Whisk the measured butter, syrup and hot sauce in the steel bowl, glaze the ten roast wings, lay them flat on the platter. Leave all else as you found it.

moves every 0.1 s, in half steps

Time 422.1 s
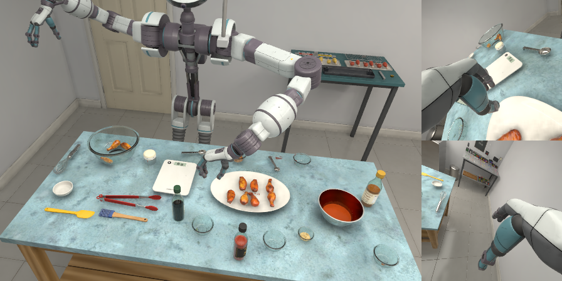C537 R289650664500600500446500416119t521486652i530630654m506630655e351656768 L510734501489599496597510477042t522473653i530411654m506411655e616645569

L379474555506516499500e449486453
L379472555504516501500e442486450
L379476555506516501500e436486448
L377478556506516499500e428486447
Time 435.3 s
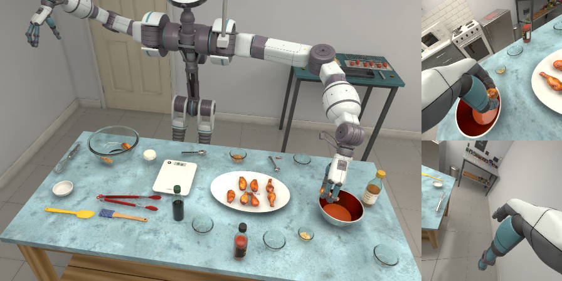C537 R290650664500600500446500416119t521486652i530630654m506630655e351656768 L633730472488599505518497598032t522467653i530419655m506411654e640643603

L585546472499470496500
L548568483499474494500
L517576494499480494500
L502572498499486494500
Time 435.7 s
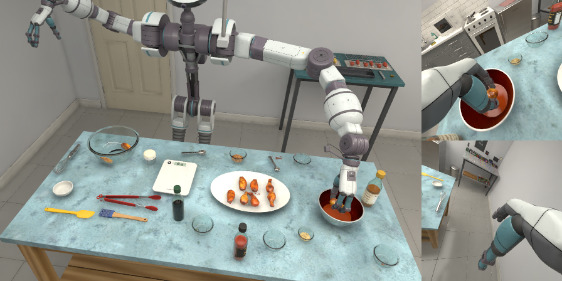C537 R290650664500600500446500416119t521486652i530630654m506630655e351656768 L642743469490599504501497600032t522467653i530419655m506411654e637646598

L498560498499490494500
L498550498
L498536500
L498518500t503492498
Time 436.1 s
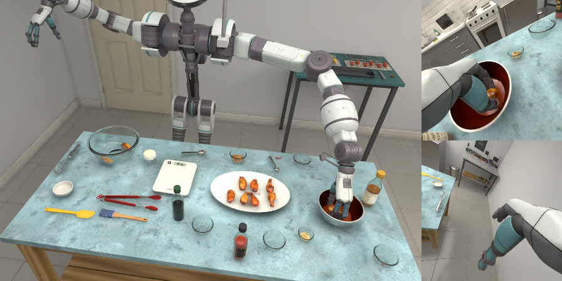C537 R289650664500600500446500416119t521486652i530630654m506630655e351656768 L642752469492600503498497600032t522467653i530419655m506411654e636648594

hold
Lt500490498m500502500
L500500500
hold
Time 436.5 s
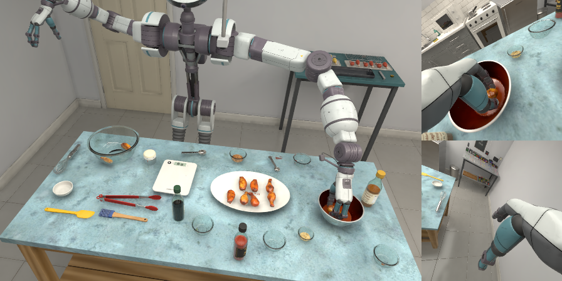C537 R289650664500600500446500416119t521486652i530630654m506630655e351656768 L642752469492600503498497600031t522467653i530419655m506412654e636648594

hold
hold
hold
hold
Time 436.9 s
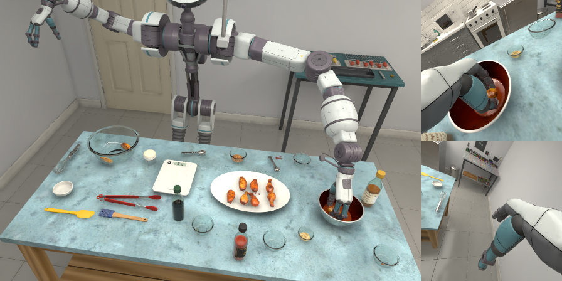C537 R290650664500600500446500416119t521486652i530630654m506630655e351656768 L642752469492600503498497600031t521467653i530419655m506412654e636648594

Lt501492498i500508498
Lt500499499i500501499m500499500
Lt500506500i500493499m500497500
Lt500508500i500490499
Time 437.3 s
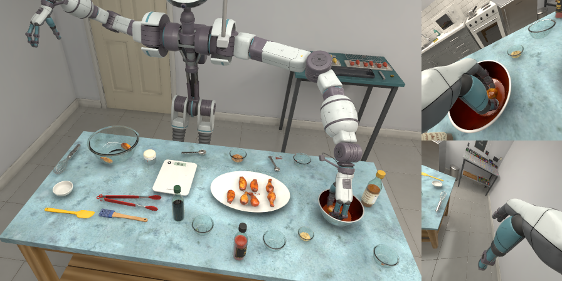C537 R289650664500600500446500416119t521486652i530630654m506630655e351656768 L642752469492600503498497600037t521470653i530415654m506410654e636648594

Lt500508500i500490500
Lt500505500i500495500
Li500499500
Li500501500
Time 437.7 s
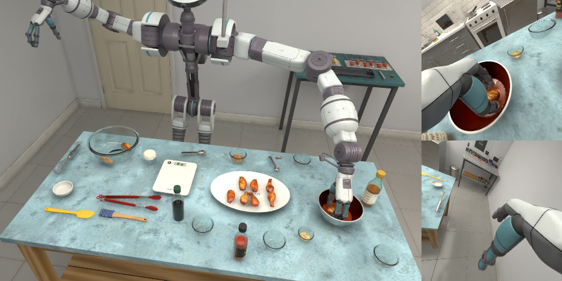C537 R289650664500600500446500416119t521486652i530630654m506630655e351656768 L642752469492600503498497600045t521474653i530408654m506409654e636648594

L500502500500506502500t501503501
L502502500501514504500
L504506499499524508500
L506508499499530510500
